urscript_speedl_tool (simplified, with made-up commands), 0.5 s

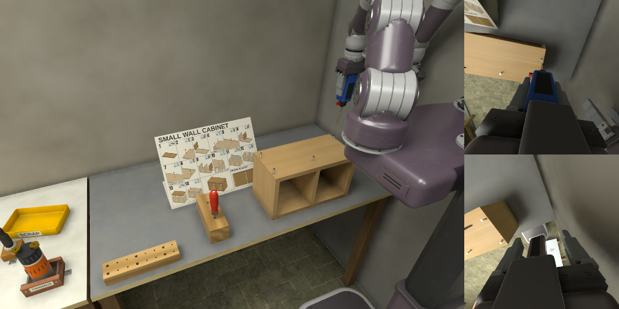R 630 481 1038, 0 100 -1, 99 0 17, 80. L 421 434 1033, -1 100 0, 93 1 37, 46. Base. Camera 1659, -1 57 82, 100 2 0

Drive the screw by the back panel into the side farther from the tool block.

right: speedl(in_tool([0.000, 0.000, 0.000, 0.00, 0.00, 0.00]), a=5)
right: rq_move(37)
left: speedl(in_tool([-0.001, -0.005, 0.001, 0.00, 0.00, 0.00]), a=5)
left: rq_move(156)
set_base([0.000, 0.000, 0.000])
